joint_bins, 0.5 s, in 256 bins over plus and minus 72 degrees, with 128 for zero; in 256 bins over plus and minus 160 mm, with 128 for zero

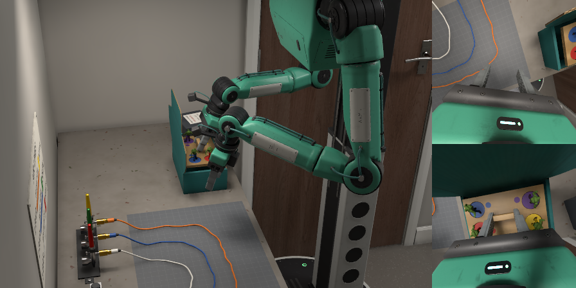R joints -24 2 -16 120 -13 -71 20, 369 -162 939, 43 -2 -90, -7 -100 -1, 43. L joints -3 20 -32 119 15 -89 5, 400 123 980, 23 -16 -96, -56 -83 0, 60. Torso joints 923. Base. Camera 824 1594 1966, -24 -84 -49, -96 28 1

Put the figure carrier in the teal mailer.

131 128 130 106 128 147 131 77 128 128 128 128 128 128 128 140 128 128 128 128
